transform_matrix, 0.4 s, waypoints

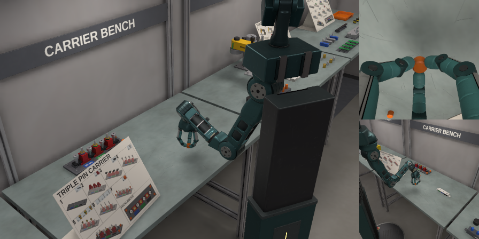R 447 153 90, 1 1 -100, -83 56 0, 16, tips 0 -16 151, 15 9 152, -13 8 152. Base. Camera -1008 716 1174, 80 -29 -52, -34 -94 -1
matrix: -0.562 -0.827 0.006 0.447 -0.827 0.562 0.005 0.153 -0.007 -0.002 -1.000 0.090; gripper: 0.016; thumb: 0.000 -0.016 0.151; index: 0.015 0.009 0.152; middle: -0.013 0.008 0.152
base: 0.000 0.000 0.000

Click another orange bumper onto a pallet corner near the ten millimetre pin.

matrix: -0.562 -0.827 -0.002 0.450 -0.827 0.562 -0.004 0.154 0.004 -0.001 -1.000 0.088; gripper: 0.002; thumb: 0.000 -0.005 0.145; index: -0.002 -0.001 0.143; middle: 0.003 -0.002 0.142
base: 0.077 0.007 0.187
